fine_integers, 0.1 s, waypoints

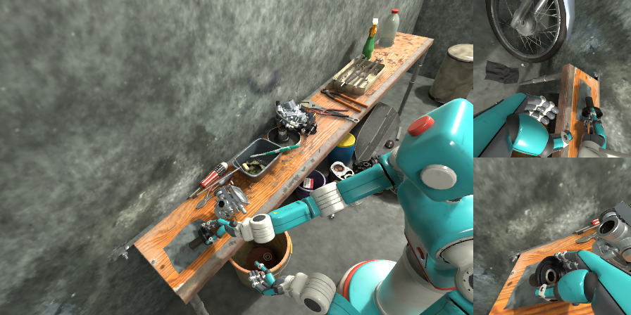R 641 -77 616, 86 42 -30, 39 -91 -16, 50, tips 8 17 84, 14 76 79, 2 78 81, -10 76 78, -12 21 48. L 513 37 643, 60 -80 0, -45 -33 83, 25, tips 10 -14 82, 14 -48 83, 3 -49 83, -8 -48 80, -19 -50 72. Camera 509 319 1314, 4 -71 -70, -100 3 -9
64052,-7656,61596,-22502,-3344,-15906,5001,786,1697,8433,1416,7572,7940,242,7802,8148,-978,7643,7800,-1154,2094,4792,51278,3685,64281,16552,386,9574,2458,1039,-1387,8232,1414,-4815,8281,288,-4855,8319,-826,-4827,8034,-1853,-4953,7173

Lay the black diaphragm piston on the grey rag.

64090,-7756,61031,-22501,-3351,-15909,3583,770,3609,7958,1254,7316,8021,243,7031,8319,-743,6931,8042,-1148,2093,4784,51305,3741,64229,16544,345,9570,2492,1034,-1394,8232,1416,-4890,8284,194,-4928,8249,-817,-4832,8023,-1840,-4900,7236
